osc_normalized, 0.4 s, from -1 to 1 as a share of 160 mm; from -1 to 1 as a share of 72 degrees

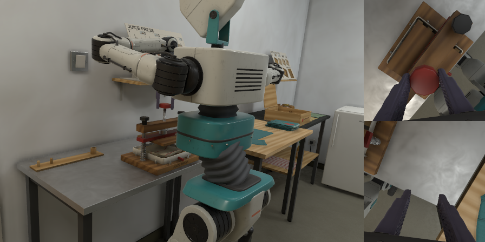R 323 -354 236, 0 1 -100, 35 -94 -1, 50. L 348 -43 252, 0 0 -100, -67 -74 0, 51. Base. Camera -505 806 450, 65 -73 -21, -74 -67 7

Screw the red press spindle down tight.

[0.000, 0.000, 0.000, 0.000, 0.000, 0.000, 0.21, 0.002, 0.003, -0.002, 0.001, 0.002, -0.334, -0.01, 0.000, 0.000, 0.000]
